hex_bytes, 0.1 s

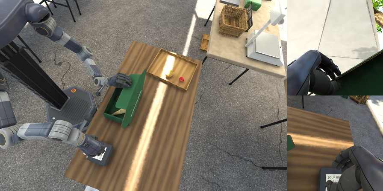R -174 803 117, 7 96 27, 74 14 -66, 34, tips 15 23 124, 21 71 125, 4 73 125, -12 73 122, -28 74 109. L -37 766 438, 94 5 -33, -6 100 0, 7, tips 16 -36 124, 22 -57 126, 3 -58 127, -13 -57 123, -27 -57 109. Base. Camera 1015, 6 90 44, 100 -7 0

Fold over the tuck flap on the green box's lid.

8718368178048A77E1AC77F47E080980D8197FC8008008008008008008008008007F87E07CF7B88217C2ED080082F7FE8017D58017FF7D17FE8067DE7FD8027D4800800800800
